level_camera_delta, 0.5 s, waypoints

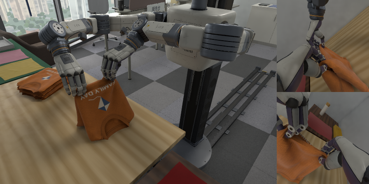R -215 378 588, 8 99 -10, 61 -12 -78, 4, tips 16 42 122, 21 61 125, 4 61 125, -12 57 122, -27 59 109. L -113 363 670, -23 96 -18, 75 29 59, 1, tips 16 -43 122, 21 -59 125, 4 -59 124, -12 -55 122, -27 -57 109. Base. Camera 1387, 0 55 84, 100 0 0

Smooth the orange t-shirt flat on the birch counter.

R499461499496502497496t501509497i500493498m500497499r500500500l500500500 L500461499496500505499t500490496i500508497m500502499r500500499l500499500 B500500500
